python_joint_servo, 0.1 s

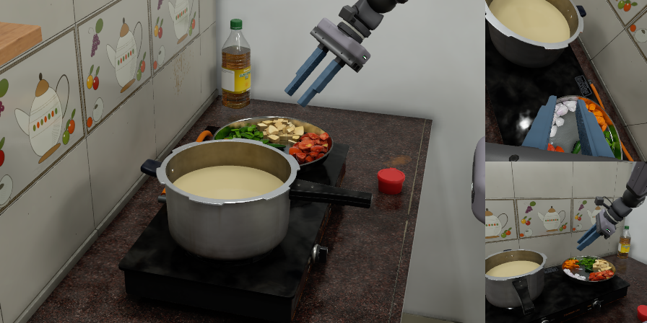R joints 34 19 108 54 51 -132, 537 -117 321, 55 38 -74, 79 -53 32, 32. Torso joints 931. Camera 231 1399 940, 24 -86 -45, -96 -27 1
arm.servo_j([0.598, 0.333, 1.877, 0.950, 0.885, -2.308])
arm.gripper.move(0.032)
torso.move(0.931)

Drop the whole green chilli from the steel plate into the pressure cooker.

arm.servo_j([0.643, 0.430, 1.826, 0.997, 0.850, -2.249])
